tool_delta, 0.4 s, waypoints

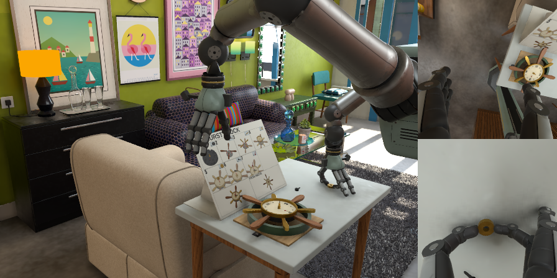R 518 639 1419, 3 100 -5, 51 -6 -86, 24, tips 0 -24 129, 23 92 138, 0 18 131, -23 96 135. L 11 289 934, 0 100 0, 56 0 83, 126, tips 0 76 145, 23 -74 147, 0 -74 147, -23 -74 147. Base. Camera 640, 0 29 96, 100 -1 0

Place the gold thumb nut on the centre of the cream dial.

R492504471500501490485t500502499i500499500m500497498r500500500 L500500500 B500500500
